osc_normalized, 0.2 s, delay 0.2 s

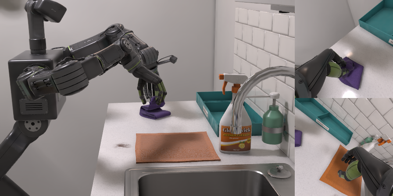R 461 -217 1051, 0 1 -100, 100 0 0, 34, tips 15 23 124, 21 71 125, 4 72 125, -13 72 122, -28 74 109. L 507 58 985, 8 -12 -99, -11 -99 11, 2, tips 15 -36 126, 22 -52 126, 4 -53 127, -12 -47 122, -28 -49 109. Base. Camera 369 -1656 1438, 5 97 -25, 100 -6 -2

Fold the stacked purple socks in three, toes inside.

[0.000, 0.000, 0.000, 0.000, 0.000, 0.000, 0.30, 0.000, 0.000, 0.000, 0.000, 0.000, 0.000, 0.000, 0.000, 0.000, 0.000, 0.000, 0.000, 0.000, 0.000, 0.000, 0.008, -0.049, -0.049, 0.000, 0.000, 0.000, 0.92, -0.008, 0.138, 0.031, 0.006, -0.125, 0.031, -0.005, -0.082, 0.010, -0.006, -0.096, 0.009, -0.001, -0.072, 0.001, 0.000, 0.000, 0.000]
